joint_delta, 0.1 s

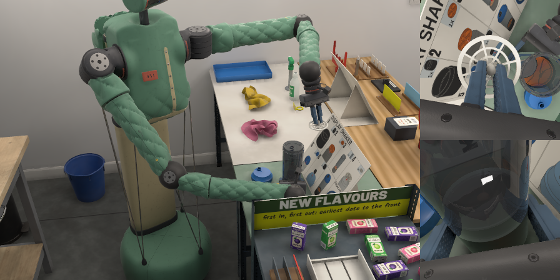R joints 41 -10 -54 54 -84 92 -93, 625 375 831, -74 58 -35, 62 78 0, 79. L joints 87 83 -90 125 -106 73 30, 650 479 1114, 33 0 -94, -22 -97 -8, 11. Torso joints 795. Base. Camera 1849 -757 2074, -73 43 -53, 53 85 -4

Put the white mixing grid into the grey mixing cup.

R500500500500500500500494 L473494497552468482600497
